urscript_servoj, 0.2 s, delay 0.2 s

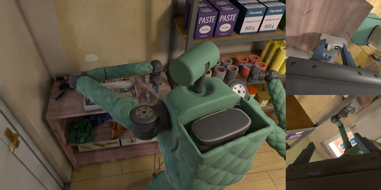R joints -48 29 68 134 -30 76 -132, 282 -517 272, 50 86 5, -31 23 -92, 110. L joints 84 29 -93 126 82 -87 8, 535 -32 95, 0 -1 -100, -100 -1 0, 44. Torso joints 691. Base. Camera -461 454 1139, 66 -26 -71, -38 -92 -2
servoj([-0.8305, 0.5070, 1.1946, 2.3359, -0.5215, 1.3288, -2.3075]) # right
rq_move(0) # right
servoj([1.4704, 0.5061, -1.6310, 2.2034, 1.4275, -1.5229, 0.1467]) # left
rq_move(154) # left
set_torso([0.691])
set_base([0.000, 0.000, 0.0000])

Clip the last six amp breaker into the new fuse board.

servoj([-0.8310, 0.5110, 1.2004, 2.3391, -0.5185, 1.3245, -2.3015]) # right
servoj([1.5452, 0.5669, -1.5751, 2.2214, 1.5335, -1.5615, 0.4237]) # left
rq_move(181) # left
set_torso([0.688])
set_base([0.000, 0.000, 0.0003])
